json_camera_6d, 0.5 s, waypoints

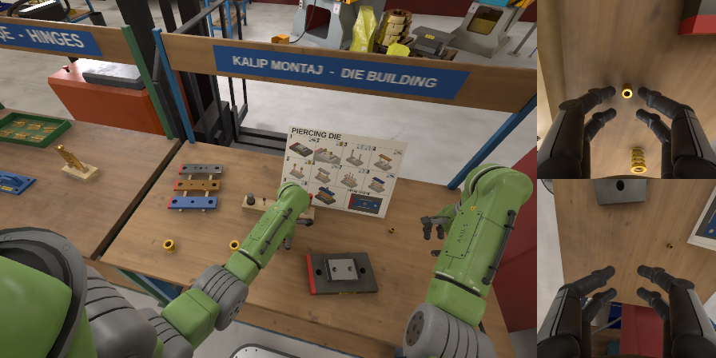R 464 177 652, 10 64 76, 0 -76 65, 30, tips 18 -23 147, 18 23 146, -18 23 146, -18 -23 146. L 41 215 859, -11 64 76, -1 76 -65, 30, tips 18 23 147, 18 -23 147, -18 -23 147, -18 23 147. Base. Camera 819, 0 -64 -76
{"right": {"position": [0.464, 0.177, 0.652], "rotation": [-0.995, 0.061, 0.076, 0.002, -0.762, 0.647], "gripper": 0.030, "thumb": [0.018, -0.023, 0.147], "index": [0.018, 0.023, 0.146], "middle": [-0.018, 0.023, 0.146], "ring": [-0.018, -0.023, 0.146]}, "left": {"position": [0.041, 0.215, 0.859], "rotation": [0.994, 0.073, 0.077, -0.006, 0.762, -0.647], "gripper": 0.030, "thumb": [0.018, 0.023, 0.147], "index": [0.018, -0.023, 0.147], "middle": [-0.018, -0.023, 0.147], "ring": [-0.018, 0.023, 0.147]}, "base": [0.000, 0.000, 0.000]}

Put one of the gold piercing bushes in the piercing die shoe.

{"right": {"position": [0.463, 0.177, 0.652], "rotation": [-0.995, 0.061, 0.076, 0.002, -0.762, 0.647], "gripper": 0.030, "thumb": [0.018, -0.023, 0.147], "index": [0.018, 0.023, 0.147], "middle": [-0.018, 0.023, 0.147], "ring": [-0.018, -0.023, 0.147]}, "left": {"position": [0.041, 0.216, 0.859], "rotation": [0.995, 0.072, 0.074, -0.007, 0.765, -0.644], "gripper": 0.020, "thumb": [0.018, 0.017, 0.147], "index": [0.018, -0.017, 0.147], "middle": [-0.018, -0.017, 0.147], "ring": [-0.018, 0.018, 0.147]}, "base": [0.000, 0.000, 0.000]}
